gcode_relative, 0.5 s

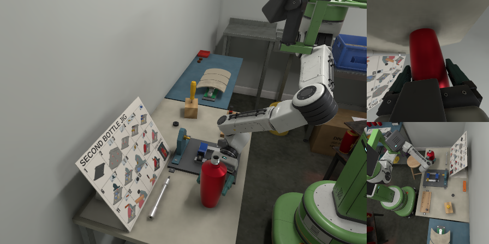R 589 442 85, 23 87 -44, -97 26 0, 89. Base. Camera 530 1092 797, 22 -79 -57, -96 -29 4

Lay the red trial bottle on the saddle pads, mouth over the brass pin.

G91 G1 X0.5 Y-1.1 Z18.8 A-0.4 B0.2 C-0.2 S74.6
